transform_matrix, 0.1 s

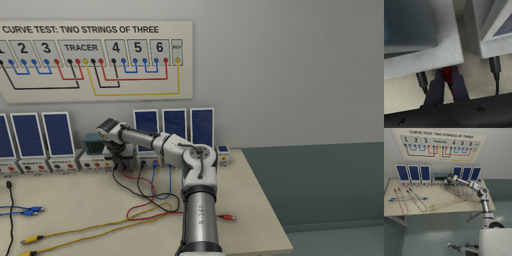R 832 298 47, 24 2 -97, 7 -100 -1, 14. Base. Head 0 30. Camera 259 0 569, 87 0 -50, 0 -100 0
matrix: 0.968 0.072 0.240 0.832 0.068 -0.997 0.023 0.298 0.241 -0.006 -0.970 0.047; gripper: 0.014
base: 0.000 0.000 0.000
head: 0.000 0.523

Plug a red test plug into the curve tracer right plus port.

matrix: 0.964 0.069 0.255 0.839 0.065 -0.998 0.026 0.298 0.257 -0.009 -0.966 0.047; gripper: 0.000
head: 0.002 0.524
